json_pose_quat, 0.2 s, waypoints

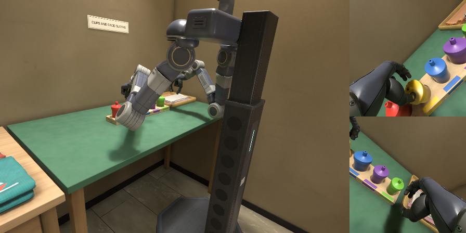R 438 -217 146, 17 1 -99, 98 9 17, 32, tips 16 23 124, 24 71 125, 6 70 125, -10 40 66, -21 39 59. L 520 95 113, 21 -2 -98, -95 21 -21, 39, tips 15 -19 125, 24 -73 125, 6 -73 125, -10 -40 66, -22 -39 59. Base. Camera -380 798 417, 59 -74 -33, -77 -64 7
{"right": {"position": [0.438, -0.217, 0.146], "rotation": [0.060, 0.673, 0.734, 0.062], "gripper": 0.032, "thumb": [0.016, 0.023, 0.124], "index": [0.024, 0.071, 0.125], "middle": [0.006, 0.070, 0.125], "ring": [-0.010, 0.040, 0.066], "little": [-0.021, 0.039, 0.059]}, "left": {"position": [0.520, 0.095, 0.113], "rotation": [0.077, -0.624, 0.774, -0.075], "gripper": 0.039, "thumb": [0.015, -0.019, 0.125], "index": [0.024, -0.073, 0.125], "middle": [0.006, -0.073, 0.125], "ring": [-0.010, -0.040, 0.066], "little": [-0.022, -0.039, 0.059]}, "base": [0.000, 0.000, 0.000]}

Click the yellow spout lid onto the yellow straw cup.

{"right": {"position": [0.438, -0.216, 0.146], "rotation": [0.058, 0.669, 0.739, 0.062], "thumb": [0.015, 0.023, 0.124], "ring": [-0.010, 0.040, 0.065]}, "left": {"position": [0.520, 0.095, 0.123], "rotation": [0.078, -0.624, 0.774, -0.076], "gripper": 0.067, "thumb": [0.016, -0.002, 0.124], "index": [0.024, -0.084, 0.125], "middle": [0.006, -0.085, 0.125], "little": [-0.022, -0.039, 0.060]}, "base": [0.000, 0.001, 0.000]}
